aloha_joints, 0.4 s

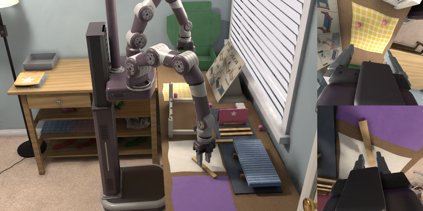R joints 47 57 18 87 1 18 15, 343 -494 802, 1 0 -100, -89 -45 -1, 38. L joints 18 19 12 122 1 27 -108, 362 285 994, 0 -1 -100, -100 -1 0, 94. Torso joints 755. Base. Camera 50 -1794 1876, 6 86 -50, 100 -8 -2
[0.316, 0.336, 0.217, 2.127, 0.011, 0.464, -1.886, 1.00, 0.827, 0.995, 0.311, 1.516, 0.014, 0.313, 0.263, 0.40, 0.755, 0.000, 0.000, 0.000]

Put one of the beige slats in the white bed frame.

[0.315, 0.337, 0.218, 2.128, 0.011, 0.462, -1.884, 1.00, 0.824, 1.020, 0.317, 1.499, 0.008, 0.293, 0.271, 0.40, 0.755, 0.000, 0.000, 0.000]
